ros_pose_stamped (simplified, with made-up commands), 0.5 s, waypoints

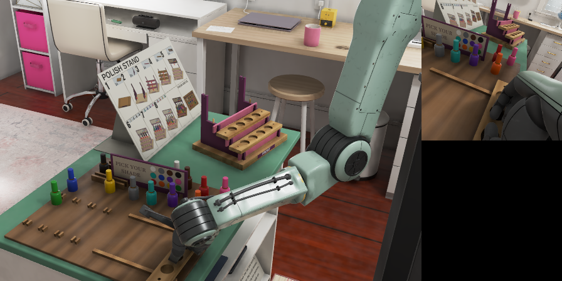R 481 18 21, 30 -17 -94, -48 -88 0, 0, tips 22 42 128, 24 70 131, 8 53 88, -13 49 78. Base. Camera 480 900 803, -6 -87 -48, -100 6 2
pose: {position: {x: 0.4807, y: 0.0175, z: 0.0208}, orientation: {x: 0.954, y: -0.244, z: 0.168, w: 0.043}}
gripper: {position: 0.0002}
thumb: {thumb_x: 0.0224, thumb_y: 0.0418, thumb_z: 0.1284}
index: {index_x: 0.0243, index_y: 0.0697, index_z: 0.1310}
middle: {middle_x: 0.0081, middle_y: 0.0525, middle_z: 0.0884}
ring: {ring_x: -0.0132, ring_y: 0.0487, ring_z: 0.0783}
base: {forward: 0.0000, left: 0.0000, turn_left: 0.000}

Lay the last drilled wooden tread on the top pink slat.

pose: {position: {x: 0.4804, y: 0.0125, z: 0.0458}, orientation: {x: 0.954, y: -0.244, z: 0.168, w: 0.042}}
gripper: {position: 0.0001}
thumb: {thumb_x: 0.0226, thumb_y: 0.0446, thumb_z: 0.1269}
index: {index_x: 0.0252, index_y: 0.0653, index_z: 0.1284}
middle: {middle_x: 0.0082, middle_y: 0.0520, middle_z: 0.0805}
ring: {ring_x: -0.0132, ring_y: 0.0487, ring_z: 0.0726}
